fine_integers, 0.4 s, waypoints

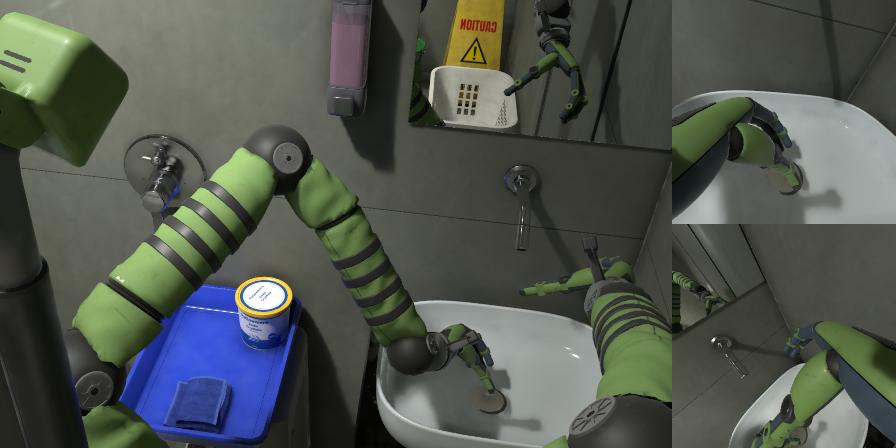R 727 -17 1118, 12 78 -61, 98 -17 -3, 118, tips 15 -28 141, 23 110 144, 6 110 144. L 725 77 827, 51 -40 -76, -62 -78 0, 40, tips 15 -14 147, 23 -70 144, 6 -69 144. Camera -119 -510 1877, 51 63 -59, 80 -60 4
72739,-1730,111806,-18417,-15263,-8750,11810,1508,-2774,14082,2315,11016,14384,616,11043,14375,72455,7743,82676,25964,-9078,9651,4039,1519,-1376,14688,2320,-6970,14406,641,-6860,14381

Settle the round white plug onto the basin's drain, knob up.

72809,-1641,111762,-18424,-15270,-8765,11810,1507,-2774,14082,2316,11015,14384,617,11042,14376,67498,8921,90035,26003,-9058,9620,9257,1515,1392,14382,2325,-9633,14388,644,-9603,14376
